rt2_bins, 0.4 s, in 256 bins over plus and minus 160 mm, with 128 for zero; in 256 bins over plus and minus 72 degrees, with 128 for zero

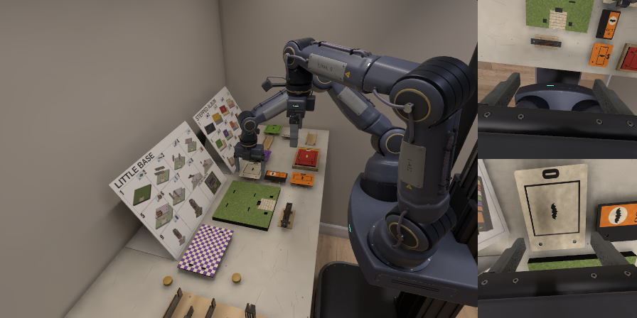R 572 -114 41, 0 0 -100, -100 2 0, 98. L 376 43 311, 0 0 -100, 0 -100 0, 110. Camera 311 746 667, 29 -80 -53, -95 -30 -7

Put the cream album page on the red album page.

0 128 128 118 128 128 128 27 128 128 128 128 128 128 0
